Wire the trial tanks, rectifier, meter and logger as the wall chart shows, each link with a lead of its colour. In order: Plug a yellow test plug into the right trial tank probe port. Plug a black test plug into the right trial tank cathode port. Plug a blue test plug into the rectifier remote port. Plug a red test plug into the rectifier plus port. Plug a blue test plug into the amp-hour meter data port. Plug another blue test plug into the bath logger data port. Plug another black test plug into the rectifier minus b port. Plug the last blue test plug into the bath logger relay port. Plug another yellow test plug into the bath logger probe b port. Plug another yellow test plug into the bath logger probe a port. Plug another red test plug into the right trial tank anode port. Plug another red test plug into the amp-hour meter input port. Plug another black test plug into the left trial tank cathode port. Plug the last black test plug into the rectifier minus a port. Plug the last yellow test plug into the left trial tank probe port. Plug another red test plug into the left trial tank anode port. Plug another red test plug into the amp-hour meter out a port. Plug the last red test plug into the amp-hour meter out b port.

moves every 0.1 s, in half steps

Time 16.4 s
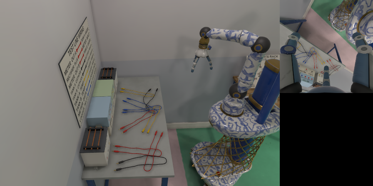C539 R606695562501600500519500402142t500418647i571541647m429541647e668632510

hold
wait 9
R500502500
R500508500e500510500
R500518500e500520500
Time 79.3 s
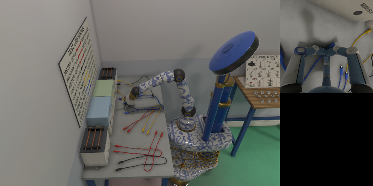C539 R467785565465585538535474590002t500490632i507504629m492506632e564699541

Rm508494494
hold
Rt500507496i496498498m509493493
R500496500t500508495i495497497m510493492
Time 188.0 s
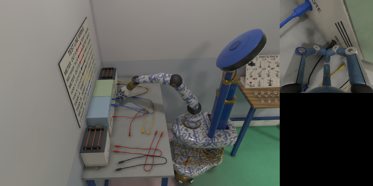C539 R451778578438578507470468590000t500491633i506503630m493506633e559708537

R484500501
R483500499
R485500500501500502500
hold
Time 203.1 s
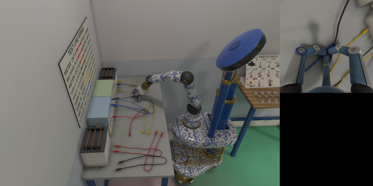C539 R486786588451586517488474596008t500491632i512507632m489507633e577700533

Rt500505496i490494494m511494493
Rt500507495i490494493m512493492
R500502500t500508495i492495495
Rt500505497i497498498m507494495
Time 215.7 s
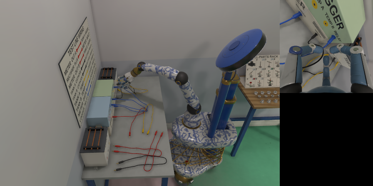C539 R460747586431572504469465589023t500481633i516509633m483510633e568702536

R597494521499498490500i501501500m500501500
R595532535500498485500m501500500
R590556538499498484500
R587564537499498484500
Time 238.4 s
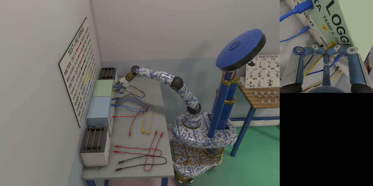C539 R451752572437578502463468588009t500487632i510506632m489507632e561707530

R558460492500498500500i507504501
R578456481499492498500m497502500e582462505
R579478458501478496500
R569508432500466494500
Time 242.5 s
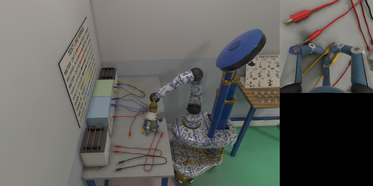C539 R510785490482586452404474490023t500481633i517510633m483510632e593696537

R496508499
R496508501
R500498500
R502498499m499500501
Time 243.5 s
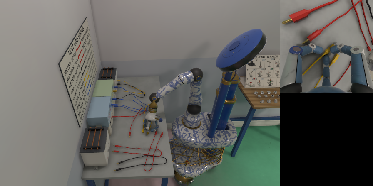C539 R510785490482586452404474490019t500483633i515509633m485509633e593696537

Ri495497500m505497500
Rt500504500i495497500m505497500
Rt500504500i500499500m505497500
Rt500504500m505497499
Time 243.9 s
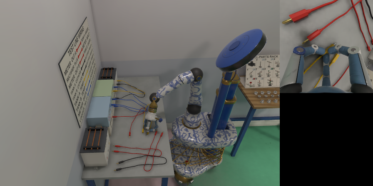C539 R510785490482586452404474490009t500488632i512507633m490506633e593696537

R500502500t500504500m500500499
Rt500500499i499500500m501499499
Rt500502498i494497497m505497497
Rm506497497
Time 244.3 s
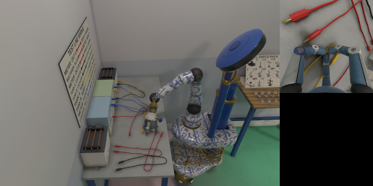C539 R510785490482586452404474490007t500489632i511506632m491505633e593696537

R500502500t500503498
Rt500504497m506497495
R500504500m507496495
R500506500t500505496
Rt500506496i497499500m508495494
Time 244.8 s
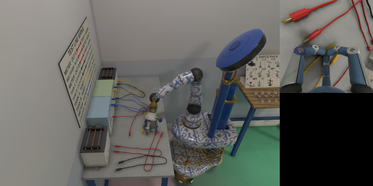C539 R510786491482586452404474490004t500489632i509505630m492505633e593696536

R502502499i497498500m508494494
R502498499t500506496i494497498m509494493
R499492498t500507495i494496497m510494492
R499482498t500506496m509494493
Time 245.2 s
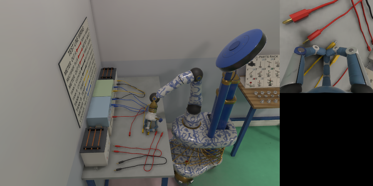C539 R510785490482586452404474490001t500490632i506503629m493506632e593696537

R500476500t500506496m509493493
R500474500t500505497i497499498m507494494
R500474500
R500480500
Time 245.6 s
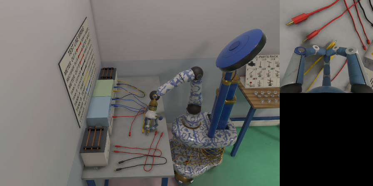C539 R510780490482586452404474490001t500491632i506503629m493506633e594696541

hold
R500498500
hold
hold
R500482506498502501500t500507496i495498497m509493493
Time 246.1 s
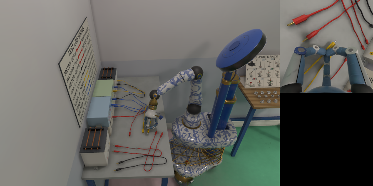C539 R510778491482586452404474490001t500491632i506503629m493506633e594696542

R500458515498506501500m510493492
R503436535496516501500i494497497
R504420551494524502500t500507495i494497496
R504414566492528502500t500508495i493496496m511491491
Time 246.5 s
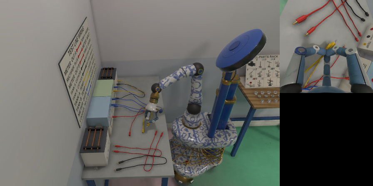C539 R510765498475584452404473502001t500491632i506503630m493506633e600696557

R502418573492532502500t500509494i492496494m512491489
R501420575493536504500t500510493i491495493m514490488
R502422577493536504500t500511492i490494492m515489487
R496430581494538506500
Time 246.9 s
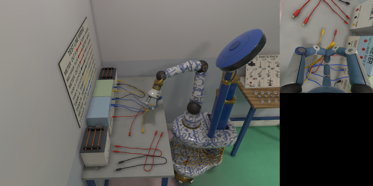C539 R510747515460580456409470529000t500491632i506503630m493506633e612700568

R493438584492542509500
R492440587492544509500e545510504
R488442588494544508500e537508497
R486446586497544509500
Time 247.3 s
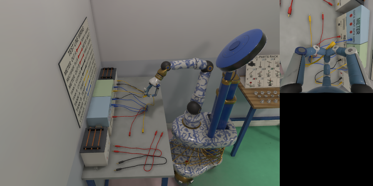C539 R508733534442575467425468558000t500491633i506503630m493506633e622702570

R479452586497546509500
R455472577499546504500
R428494563501544502500
R409514550502542499500
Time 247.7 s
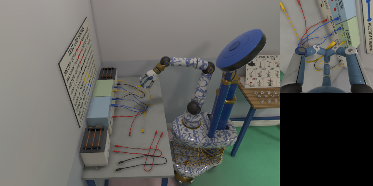C539 R501726550432572485447466578000t500491633i506503630m493506633e620699561

R402528542503538495500
R402546529501528491500
R407564519501518489500
R415576508501510489500
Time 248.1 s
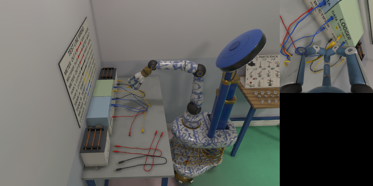C539 R478736559436577503467469589000t500491633i506503630m493506633e598695547

R420582500501504489500
R430572497
R439558499501500497500
R456540499
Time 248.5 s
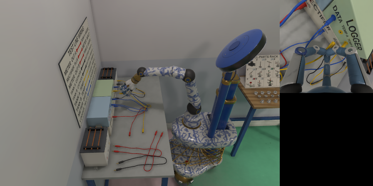C539 R462751559440580504467471590000t500491633i506503630m493506633e578699537

R471526501
R487510500
R496504499
hold
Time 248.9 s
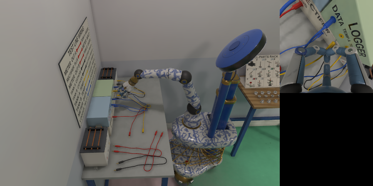C539 R458754559440580504466470589000t500491633i506503630m493506633e574701536

hold
hold
R491494499499502498500
R482488495
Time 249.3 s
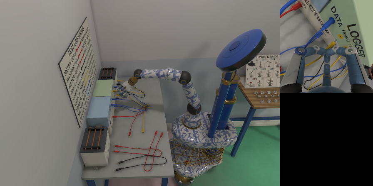C539 R457753559441581505467471590000t500491633i506503630m493506633e573701536

R482490495501502497500
R487494498
R490500501500502500500
R493504504
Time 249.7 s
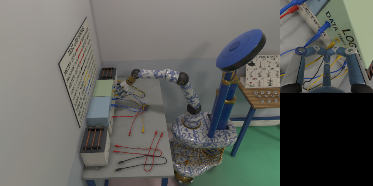C539 R454753559442581506468471590000t500491633i506503630m493506633e569703535

R494506506
R493506504
hold
R497498499
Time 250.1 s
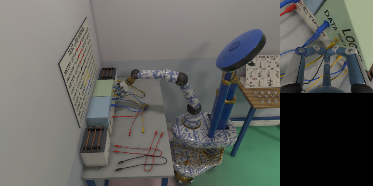C539 R453754559442581506468471590000t500491633i506503630m494506634e568703535

R497498499
hold
hold
R496500501
R492500501499500503500
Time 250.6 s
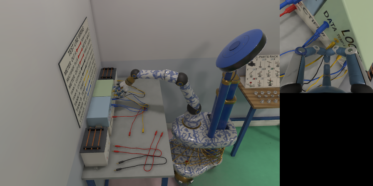C539 R453753559442581506468471590000t500491633i506503630m493506634e568703535

R489500499500500506500
R487500500502500506500
R487498500502500506500
R485500500
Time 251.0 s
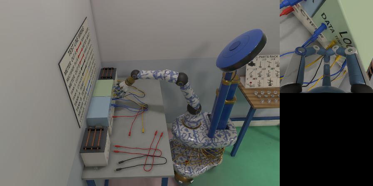C539 R451753559438579506469469590000t500491633i506503630m493506633e568703535

R483500499499500504500
R481502500
R483502499
hold
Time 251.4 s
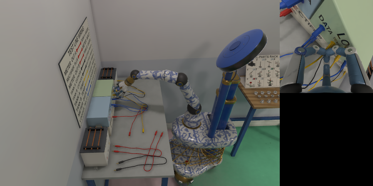C539 R450753559438578506470469590000t500491633i506502630m493505633e567704535

hold
R491504499
R496504499t500507494i494498495m510493490
R497502499t500498498i503503500m500499496
R502500499t500498500i504503503m498500499
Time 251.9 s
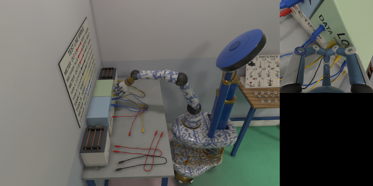C539 R450753559437578506470469590001t500490632i506503629m493505632e567703535

R516490499t500492501i509506503m492504500
R535476497t500490501i510506503m489505501
R558460484499500498500t500493500m492504500
R569456461m496502500
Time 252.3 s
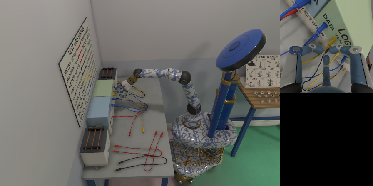C539 R457748558437578506470469590021t500481632i516509633m484509632e576700536

R550474427501502496500i501501500
R522496398500502494500
R506506381500502494500
R504506381498502494500
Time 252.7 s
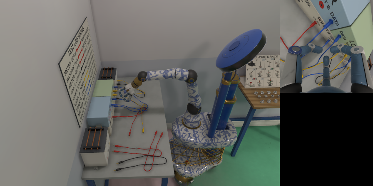C539 R464745538440580507470470590023t500480632i517510633m483510632e583698534

R502516382498502494500e488508456
R503528384e486512450
R504536387499500496500e486514450
R503542392498502494500e482516449
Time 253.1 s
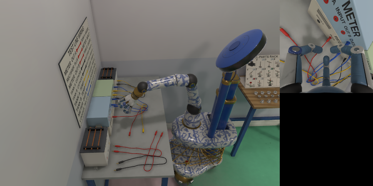C539 R465751512443582507470471591023t500480632i517510633m483510632e581701524

R503544390498502494500
R503544390499500496500
R503544392499500496500
R503544392499502496500
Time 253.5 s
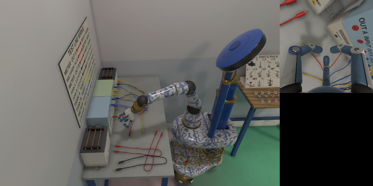C539 R466760491446584507470473592023t500480632i517510633m483510632e576706511

R503544390499500496500
R502542394499500496500
R498542408
R493540427499500498500
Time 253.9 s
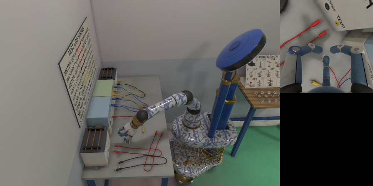C539 R466771465448585508471474592023t500480632i517510633m483510632e570716498

R490532455
R491524480497500499500
R494512494
R497504499
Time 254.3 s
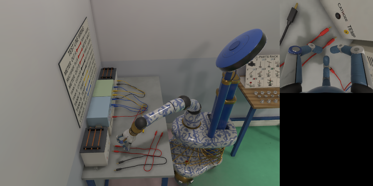C539 R464776458450586508471475592023t500480632i517510633m483510632e566721494

hold
hold
hold
R492506502
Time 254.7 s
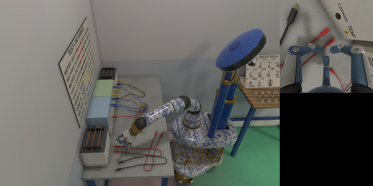C539 R464776458449586507471475592023t500480632i517510633m483510632e566721494

R484514503
R478522503
R478526505500502500500
R483526507
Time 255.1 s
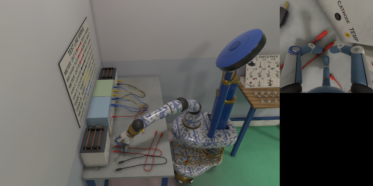C539 R460781459450586508472475593023t500480632i517510633m483510632e563724493

R490522509
hold
R498502501
hold
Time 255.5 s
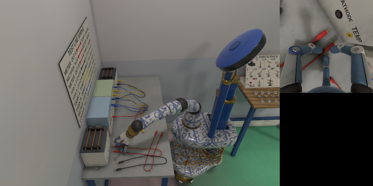C539 R459784460450586508472475593023t500480632i517510633m483510632e562725493

hold
hold
hold
R501502502
R499506504
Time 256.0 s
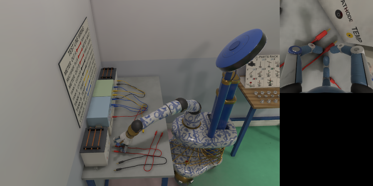C539 R459784460450586508472475593023t500480632i517510633m483510632e562725493

R499506504
R499508504
R499508504
R500500500m500500501
